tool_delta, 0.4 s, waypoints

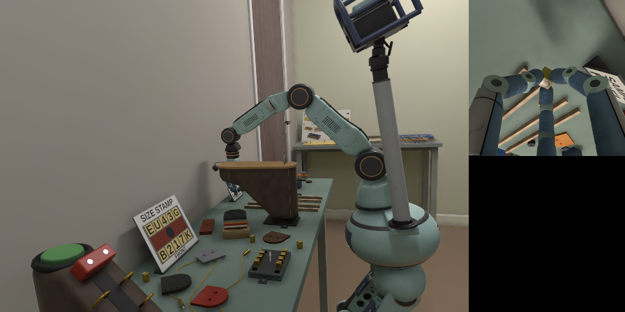R -26 401 1439, 0 100 1, 10 -1 99, 12, tips 0 -13 146, 12 7 146, -13 7 146. Base. Camera 485, -1 17 99, 100 8 0

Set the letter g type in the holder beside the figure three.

R431506419501499458488t500508496i489494494m512494494 B500500500
